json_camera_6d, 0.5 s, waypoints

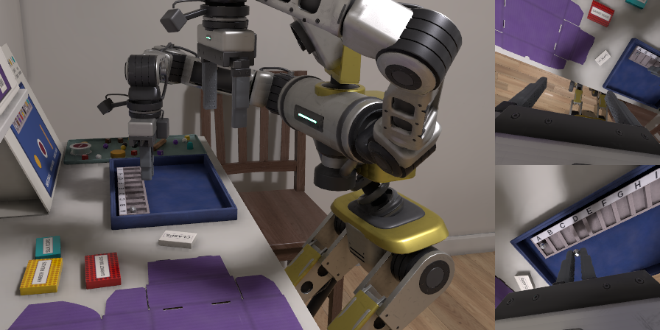R -206 15 1133, -3 94 34, 0 -34 94, 12. L -36 -83 829, -2 95 33, -40 -31 86, 110. Base. Camera 456, 2 -94 -33
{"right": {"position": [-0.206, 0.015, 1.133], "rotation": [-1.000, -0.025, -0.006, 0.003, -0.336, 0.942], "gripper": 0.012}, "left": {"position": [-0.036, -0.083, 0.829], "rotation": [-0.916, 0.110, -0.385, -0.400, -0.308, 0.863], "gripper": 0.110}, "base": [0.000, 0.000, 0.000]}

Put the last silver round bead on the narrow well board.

{"right": {"position": [-0.205, 0.059, 1.074], "rotation": [-0.974, 0.049, -0.223, -0.227, -0.328, 0.917], "gripper": 0.000}, "left": {"position": [-0.036, -0.083, 0.828], "rotation": [-0.916, 0.110, -0.385, -0.400, -0.309, 0.863], "gripper": 0.110}, "base": [0.000, 0.000, 0.000]}
